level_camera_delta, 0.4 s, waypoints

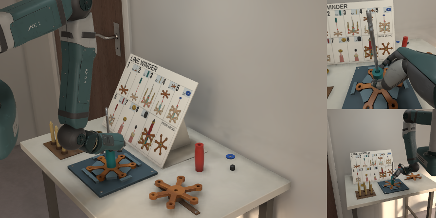R -188 695 1288, -15 72 68, 97 0 22, 25, tips 15 18 124, 15 73 126, 7 44 65. Camera 1538, -1 40 92, 100 3 0

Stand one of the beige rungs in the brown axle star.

R502490490500502500501t500500500i500503500m499500509
